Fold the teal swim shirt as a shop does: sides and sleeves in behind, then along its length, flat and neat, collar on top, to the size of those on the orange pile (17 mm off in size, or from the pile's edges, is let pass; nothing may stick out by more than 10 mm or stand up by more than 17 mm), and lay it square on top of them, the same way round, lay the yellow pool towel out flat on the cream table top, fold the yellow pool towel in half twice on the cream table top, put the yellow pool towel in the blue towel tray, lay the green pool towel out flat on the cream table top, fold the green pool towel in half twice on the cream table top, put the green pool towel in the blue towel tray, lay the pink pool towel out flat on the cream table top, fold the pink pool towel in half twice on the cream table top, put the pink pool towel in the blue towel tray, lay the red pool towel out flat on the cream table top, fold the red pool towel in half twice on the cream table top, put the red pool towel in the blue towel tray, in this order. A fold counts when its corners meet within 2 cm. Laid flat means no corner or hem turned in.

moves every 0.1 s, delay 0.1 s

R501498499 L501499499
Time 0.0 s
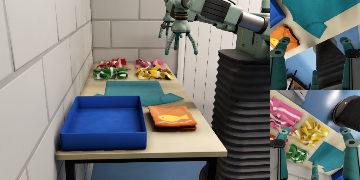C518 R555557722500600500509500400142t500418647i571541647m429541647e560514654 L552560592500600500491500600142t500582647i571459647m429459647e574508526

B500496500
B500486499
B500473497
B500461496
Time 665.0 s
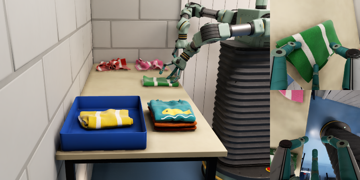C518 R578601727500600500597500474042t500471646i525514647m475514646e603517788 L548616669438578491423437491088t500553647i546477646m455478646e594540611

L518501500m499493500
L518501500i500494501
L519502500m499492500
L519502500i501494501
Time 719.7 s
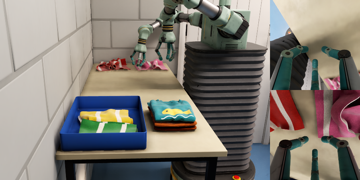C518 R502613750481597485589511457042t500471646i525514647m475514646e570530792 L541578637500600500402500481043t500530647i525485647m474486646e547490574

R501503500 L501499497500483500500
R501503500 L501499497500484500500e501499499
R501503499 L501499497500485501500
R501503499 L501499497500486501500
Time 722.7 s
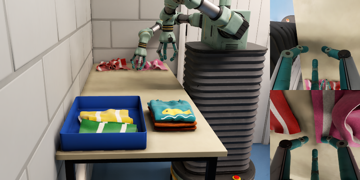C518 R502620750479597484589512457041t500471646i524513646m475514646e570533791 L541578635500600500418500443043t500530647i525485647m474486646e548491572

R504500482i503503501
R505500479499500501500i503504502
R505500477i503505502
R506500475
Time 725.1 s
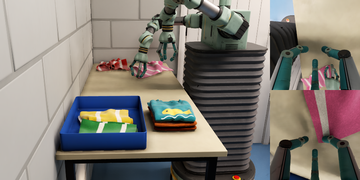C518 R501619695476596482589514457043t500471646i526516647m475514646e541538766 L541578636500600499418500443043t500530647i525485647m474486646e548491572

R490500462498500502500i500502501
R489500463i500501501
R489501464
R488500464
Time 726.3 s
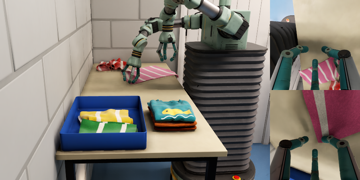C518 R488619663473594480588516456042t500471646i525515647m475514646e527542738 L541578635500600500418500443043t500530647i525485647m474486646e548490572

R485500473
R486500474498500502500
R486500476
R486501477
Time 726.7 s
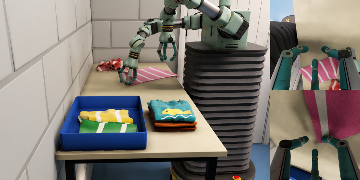C518 R483619655472594480588516456042t500471646i525514646m475514646e525544729 L541578635500600500418500443043t500530647i525485647m474486646e548490572

R486501479
R487501480499500501500
R488501482
R489501483499500502500
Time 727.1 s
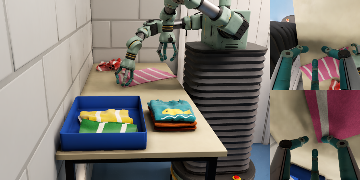C518 R478619648471593478588517456042t500471646i525514646m475514646e524545722 L541578635500600500418500443043t500530647i525485647m474486646e548490572

R489501484i502502502
R491501488
hold
R498501496
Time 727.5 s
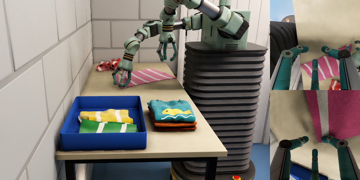C518 R475619643470593478588517456042t500471646i524514646m475514646e524546716 L541578635500600500418500443043t500530647i525485647m474486646e548490572

hold
Ri503503501
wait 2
R501501500 L502501506501502500500
Ri503503502 L502503512501503501500
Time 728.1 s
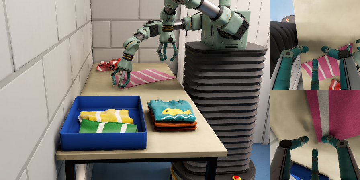C518 R474619642470593478588518456042t500471646i525514646m475514646e524546715 L541578635500600500418500443043t500530647i525485647m474486646e548490572

L503505519502505501500
Ri503503502 L503506523502507501500
L504508527502508501500
L504510530503509501500
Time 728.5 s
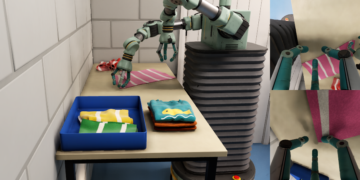C518 R474619642470593478588518456042t500471646i525514647m475514646e524546715 L541580640499600501416500446043t500530647i525485647m474486646e546492576

L504511533503510502500
L504513536504510502500
Ri504503501 L505515538504511502500
L505517539504512502500
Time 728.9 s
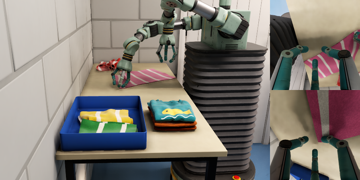C518 R474619642470593478588518456042t500471646i525514647m475514646e524546715 L542583650498600504410500456043t500530647i525485647m474486646e542495584

L506518540504513502500
Ri504504502 L506519540504513503500e490515537
L507521540504513503500
L507522540504513504500
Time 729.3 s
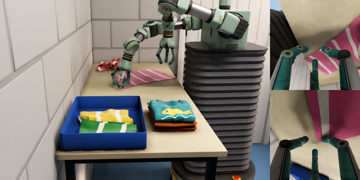C518 R474619642470593478588518456042t500471646i525514646m475514646e524546715 L544589663497600509405500468043t500530647i525485647m474486646e538500595

L507523540504514503500
L507522539504514504500
L507523539505515504500
L508523539505515505500
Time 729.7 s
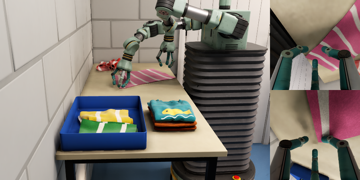C518 R474619642470593478588518456042t500471646i525515647m475514646e524546715 L546597676495599513402498483043t500530647i525485647m474486646e536505608

L508524538505515505500
L508524536505514505500
Ri505503502 L507524531504512504500
L506524525503510503500
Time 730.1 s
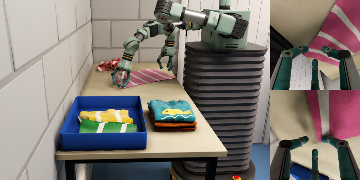C518 R474619642470593478588518456042t500471646i525515647m475514646e524546715 L548604688493598519400493499043t500530647i525485647m474486646e535512619

L504523517
L502522511502504502500e500519513
L501520506e500516509
L501518504
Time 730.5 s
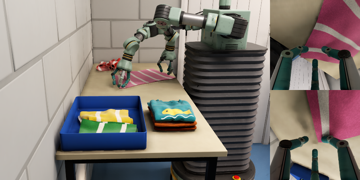C518 R474619642470593478588518456042t500471646i525515647m475514646e524546715 L549612695492597522401490507043t500530647i525485647m474486646e535519625

L501512502
hold
L501502499
hold
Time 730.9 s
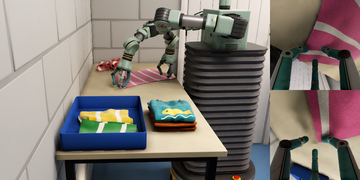C518 R474619642470593478588518456042t500471646i525515647m475514646e524546715 L549617697492597523401490508043t500530647i525485647m474486646e535522627

hold
hold
Ri506503502 L499499501
L497499502
L495499505
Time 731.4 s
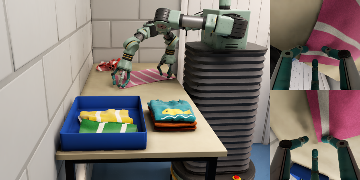C518 R474619642470593478588518456042t500471646i525515647m475514646e524546715 L549617696492597523401490508043t500530647i525485647m474486646e535523627

L494499506
L493499506
L494500505
L495502504
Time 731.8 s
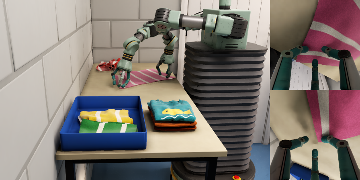C518 R474619642470593478588518456042t500471646i525514647m475514646e524546715 L547617698492597523401490508043t500530647i525485647m474486646e535523628

L497503503e499509499
L498502502e499509499
hold
hold
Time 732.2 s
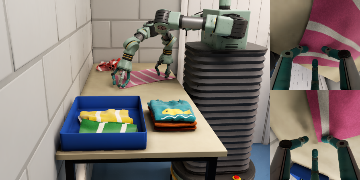C518 R474619642470593478588518456042t500471646i525514647m475514646e524546715 L545618700492597523401490508043t500530647i525485647m474486646e535525628

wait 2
L501500499
L501503498
L501504498
R501501500
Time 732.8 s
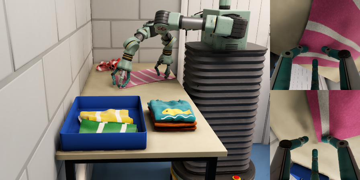C518 R474619642470593478588518456042t500471646i525515647m475514646e524546715 L545619700492597523401490508043t500530647i525485647m474486646e535526628

R500501499i506503501 L501502496
R499501498 L502502491500499500500
R497501497499500501500 L502501486
R496501495 L502500481500498500500i503499501
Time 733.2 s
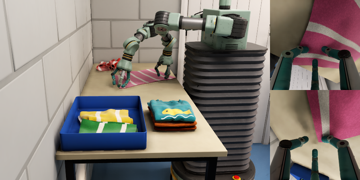C518 R473619642470593478588518456043t500471646i526515646m475514646e524546714 L545620699492597523401490508042t500530647i523486646m474486646e535526628

R495501494 L502500477500497500500
R494501492499500501500i503501502 L503500475500497500500i505498502
R494501492 L502500473500497500500
R493501491i501501502 L502500471500497500500i506498502
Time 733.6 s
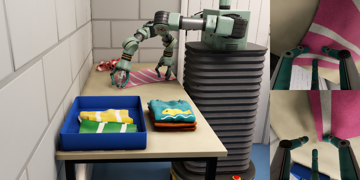C518 R472618640470592477588518455044t500471646i528515646m475514646e524546713 L546620693491597523401490505041t500530647i523486645m474486646e534526622

R493501490499500502500 L502500469500496499500
R493501489 L503500468500496499500i507498502
R493501488499500502500i501502501 L502500466500496500500i507497502
R493501488498500502500 L502500465500496500500i508497503
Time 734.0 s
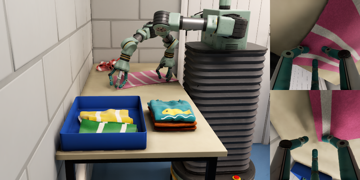C518 R469618638469592476588518455043t500471646i527514647m475514646e524547709 L546620684491597522400490502041t500530647i523486646m474486646e532526615

R493501487i501502501 L502500464500496500500
R493501486498500502500 L502501463500495500500i508497503
R493501485499500502500i501502501 L501501462500495500500i508497502
R494501484499500502500i501503501 L501501461500495500500i508496502
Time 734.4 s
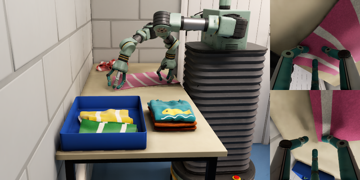C518 R467618634467591475587519455043t500471646i526514647m475514646e525548705 L546620673490597522401490497042t500530647i524486646m474486646e532526605

R494501484499500502500i501503501 L501500460500495499500i509496502
R495501483499500502500i501503501 L501500460500495499500
R495500482499500502500 L501501460500495500500
R495500481499500503500 L500501461500495500500
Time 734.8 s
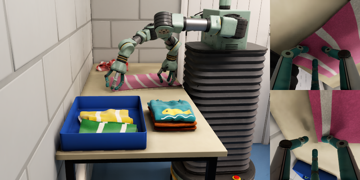C518 R464618629466590474587520455042t500471646i525514647m475514646e525549699 L546620661490597522401491492043t500530647i525485646m474486646e532526592

R495500481 L500501461500495500500i508497502
R496501481498500503500 L500501461500495500500
R497501482 L500500462500495500500
R497501482 L499500463500495500500
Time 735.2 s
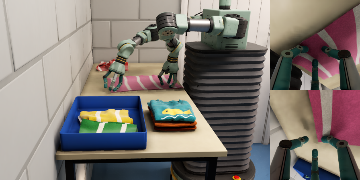C518 R462618623464589473587521455042t500471646i525515647m475514646e527550693 L546620649489597522401491487043t500530647i525485646m474486646e535526580

R498501482499500502500 L499501464500495500500
R498501482499500503500 L499501465500495500500
R498501482 L499501466500495500500
R498500483 L499500468500495500500
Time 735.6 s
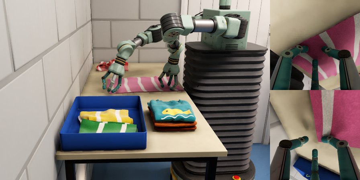C518 R461618617462588472586522455042t500471646i524514647m475514646e529551686 L545620638487597521402491481043t500530647i526485647m474486646e539526568

R499500484499501502500i503503500 L499500470500495500500
R499501484 L499501472500496500500
R500501486499500502500i503503501 L499501475500497500500
R500500487499500502500 L499500478499497500500
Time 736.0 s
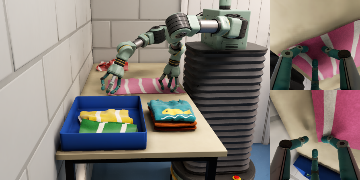C518 R460618612461588472586524454042t500471646i525515646m475514646e532551678 L545620628487597521403492476044t500530647i526485647m474486646e544526557

R501500491 L499500483
L500500489499498500500
hold
Ri503502502 L500500498500499500500i506497502
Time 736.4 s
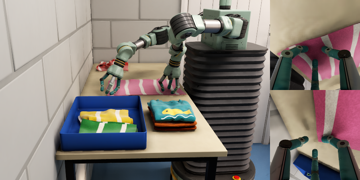C518 R459618608460587472585524454042t500471646i525515646m475514646e535552671 L544619622486597520404492474044t500530647i526485647m474486646e548525552

hold
hold
hold
R503497502t500495500i508505501m495503500 L500496500t500505500i511494501m496497500
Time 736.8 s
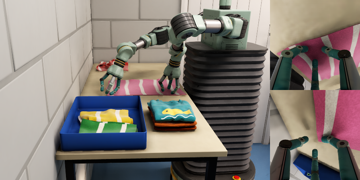C518 R459618608460587472585524454042t500471646i525515646m475514646e535552671 L544619622486597520404492473044t500530647i527485647m474486646e549525551

R503492504i509506501 L500490500499499499500
R504487506500500500500i510507501 L499484500i511494501e504494495
R505483509501500499500i509505501 L498479500499499499500m498499500
R506479511 L498477500499498498500i498500500
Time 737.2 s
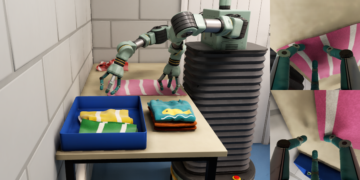C518 R460616608460587472585524454054t500466646i532519647m470517647e533551673 L544617621487597519404492473057t500534647i536480648m471483646e549524551

R507477512502500498500i499499500 L496476499498497498500i494503499
R507478514i495497499 L493476498497496498500i493503499
R506479515502500497500 L490476497497496497500
R505480518502500496500 L485476496496495496500
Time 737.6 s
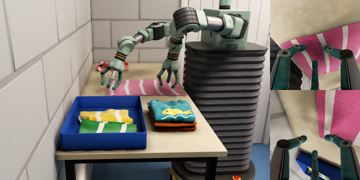C518 R461610612461588473586524454055t500466646i532519647m470517647e530546680 L542610621488598517405494470054t500535647i532482647m470483647e550519550

R505480521502501496500i498499500 L481476495495494496500
R505480524502501496500i499499500 L476475494494493495500
R505480528503502495500 L471475493494491495500
R505480531503503494500 L466476492494490494500e498479512
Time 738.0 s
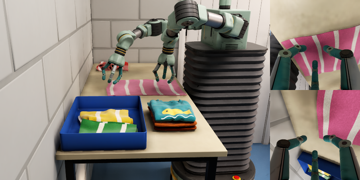C518 R462604618465590476586521454053t500466646i530518647m470517647e527541687 L535602618492599511407496464054t500535647i530482647m470483647e551512551

R504480533504503494500 L462478491494490494500
R504481536504504494500 L459480491494490495500
R503482538504504494500 L458483492494489495500
R503484539503505493500 L459488493496489497500
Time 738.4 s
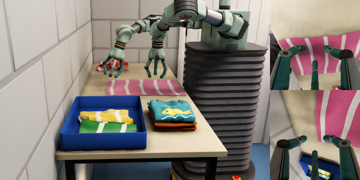C518 R463599628470593481586518452053t500466646i530517647m470517647e525535694 L523596615497600504411499454054t500535647i530482647m470483647e550506555

R503486540503505493500 L460492495497490498500
R503488540504505493500 L461495496498491499500
R503490539504505493500 L461497497499491499500
R503493538504504493500 L462499497499491499500
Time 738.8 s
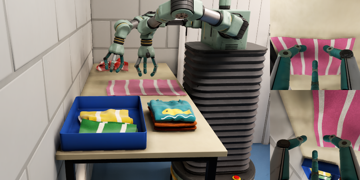C518 R464595641476596486584513447053t500466646i530517647m470517647e523531703 L510594613500600500417500444054t500535647i530482647m470483647e547505560

R504496537504504493500 L462500497499491500500
R504499535504504493500 L463501498499491500500
R503500534503505493500 L463502498499492500500
R503502533503505493500 L464503499500492501500
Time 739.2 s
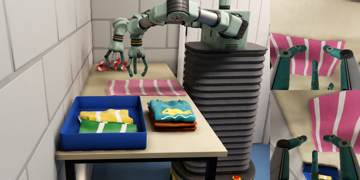C518 R465594652483598491582509444053t500466646i530517647m470517647e523528709 L498594612501600499423501436054t500535647i530482647m470483647e544508565

R502504532503504493500 L466504499500493501500
R503506530503504493500 L467505499500493501500
R503507528503504494500 L468506500500493501500
R503508527503504494500 L470507500500494501500
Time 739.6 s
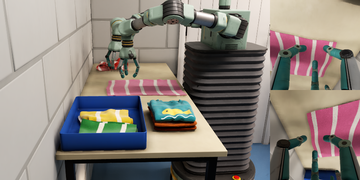C518 R465596662490599494580505440053t500466646i530517647m470517647e523528713 L486596612501600500428501430054t500535647i530482647m470483647e540512571

R503508525503503495500 L472508501500494501500
R503509523503503495500 L475508501500495501500
R502508521503503496500 L478508501500495501500
R502507518502503496500 L481507501
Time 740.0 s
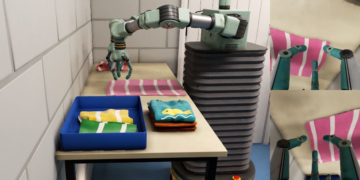C518 R466599670496600498578502438053t500466646i530517647m470517647e523529716 L477599612501600500433500426054t500535647i530482647m470483647e536517578

R502506514502502497500 L484507501500497501500
R502504510 L490504501
hold
hold
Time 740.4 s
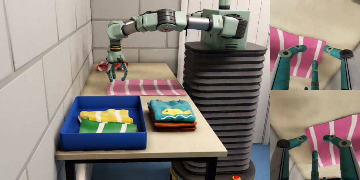C518 R466601675499600500577501436053t500466646i530517647m470517647e523530717 L471601612500600500435500424054t500535647i530482647m470483647e534522584

hold
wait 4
L503498501
R503498501
hold
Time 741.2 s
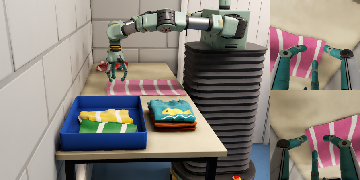C518 R466601675499600500577501436053t500466646i530517647m470517647e523530717 L471601613500600500435500424054t500535647i530482647m470483647e534522585

hold
hold
R501503500 L500503501
R500507499 L498507502
R499513498 L496512503
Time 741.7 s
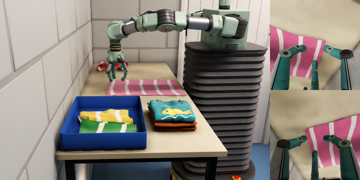C518 R466601675499600500577501436053t500466646i530517647m470517647e523530717 L471601613500600500436500424054t500535647i530482647m470483647e534522585

R498517498 L495516504
R498520499 L495520504
R498522499 L495522504
R498524499 L495524503
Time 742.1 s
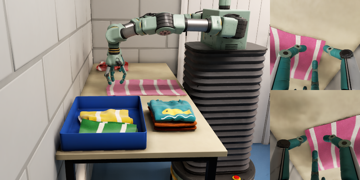C518 R465606674499600500577501436053t500466646i530517647m470517647e523534715 L469606614500600500436500424054t500535647i530482647m470483647e533527589

R498524499 L496524502
R499523500 L497524502
R499521500 L499522501
R500518500 L500518501
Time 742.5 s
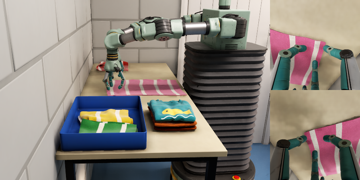C518 R464614674499600500577501436053t500466646i530517647m470517647e523540711 L467614615500600500436500424054t500535647i530482647m470483647e532535594

R501514500 L501515501
R502509501 L502509500
hold
R502500500
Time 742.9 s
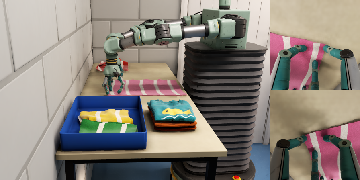C518 R463620674499600500577501436053t500466646i530517647m470517647e524544709 L466620615500600500435500424054t500535647i530482647m470483647e532540597

R502498500500500500500
hold
hold
hold
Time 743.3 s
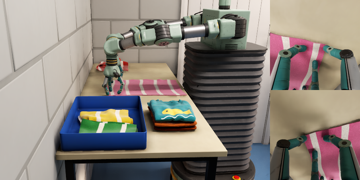C518 R463620674499600500577501436053t500466646i530517647m470517647e524544708 L466620615500600500435500424054t500535647i530482647m470483647e532541598

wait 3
R504498501 L505497500
hold
hold
L504498500
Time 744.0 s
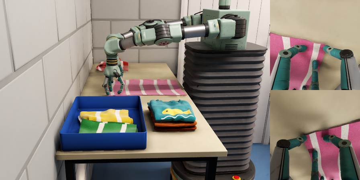C518 R463620674499600500577500436053t500466646i530517647m470517647e524544709 L466620615500600500436500424054t500535647i530482647m470483647e532540597

hold
R502498500
hold
R502499499 L504499500
R502501498 L504501500
R502503497 L504504500
